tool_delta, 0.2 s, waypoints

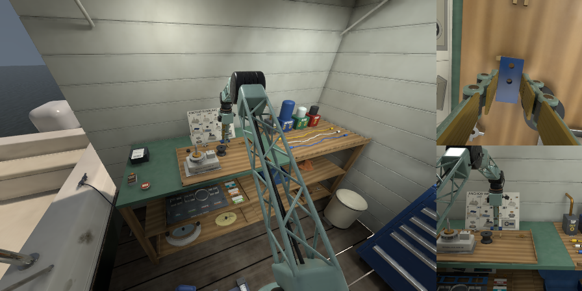R 56 627 1047, 0 100 1, 33 1 -94, 39. Base. Camera 722, 0 55 83, 100 0 0

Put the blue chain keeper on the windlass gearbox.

R481518464499500500487 B499500500
